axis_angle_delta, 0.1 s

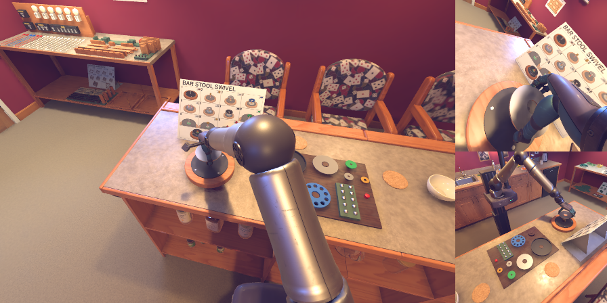R 608 401 110, 11 6 -99, 83 54 12, 96, tips 17 -22 118, 21 95 125, 3 99 123, -13 94 122, -28 113 96. Base. Camera 21 174 774, 67 15 -73, 22 -98 0

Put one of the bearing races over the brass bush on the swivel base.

position: 0.1 0.1 -0.9; rotation: 0.17 -0.98 -0.11 0.2; gripper: 8.9; thumb: -0.2 0.0 0.0; index: -0.1 -0.4 0.1; middle: 0.0 -0.3 0.0; ring: 0.1 -0.4 0.0; little: 0.0 0.0 0.0
